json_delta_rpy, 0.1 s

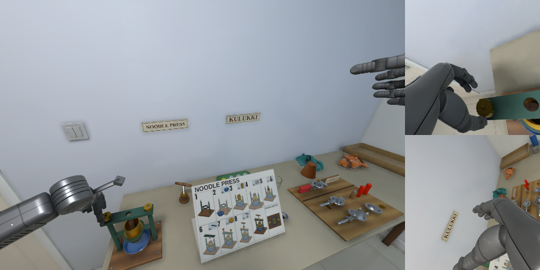R 351 -300 695, 87 45 -21, 43 -89 -15, 96, tips 15 -12 123, 21 106 124, 4 106 125, -13 107 122, -28 104 102. L 420 385 226, 0 0 -100, -79 -61 0, 53, tips 15 -9 125, 24 -77 126, 7 -77 125, -10 -40 66, -21 -40 59. Base. Camera 82 0 694, 92 2 -40, 2 -100 0

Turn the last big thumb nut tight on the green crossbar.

{"right": {"position": {"x": 0.4, "y": 0.8, "z": 0.1}}, "left": {"position": {"x": 8.4, "y": -1.1, "z": -0.8}, "grip": 0.46, "thumb": {"thumb_x": -0.5, "thumb_y": -1.3, "thumb_z": 0.0}}}
